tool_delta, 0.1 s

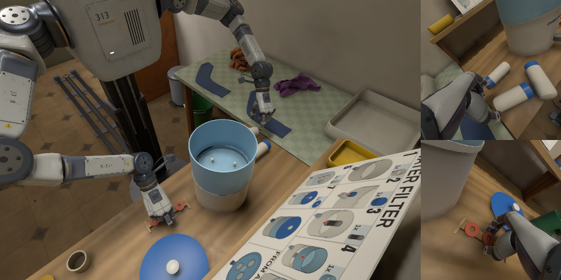R -170 760 318, 0 100 0, 55 0 -84, 29, tips 15 25 124, 24 70 125, 6 69 125, -10 40 64, -21 39 58. L 194 697 710, -18 98 -7, -35 0 94, 39, tips 15 -10 124, 15 -84 125, 6 -43 75, -10 -40 66, -21 -39 60. Base. Camera 781, -2 75 66, 100 2 0

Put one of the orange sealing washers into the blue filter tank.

R500501489500500500485t501511497i499493498m500493497r500500497l501501498 L500500500500500500501t500500500i500500500m500500500r500500500l501500500 B500500500
